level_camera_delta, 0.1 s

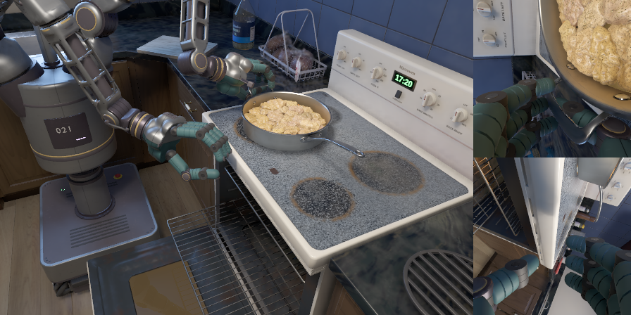R -52 631 833, 90 28 -34, 36 -91 19, 45, tips 0 -38 231, 37 35 234, 0 35 234, -37 35 234. L 113 572 1277, 71 44 54, -35 90 -27, 2, tips 0 12 230, 37 -7 232, 0 -18 235, -37 -1 229. Camera 1270, 1 59 81, 100 -2 0

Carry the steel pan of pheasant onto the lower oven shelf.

R524473502501501499501t500500500i500500500m500500500r500500500 L533500510499510502498t500481491i500506497m500516494r500500500
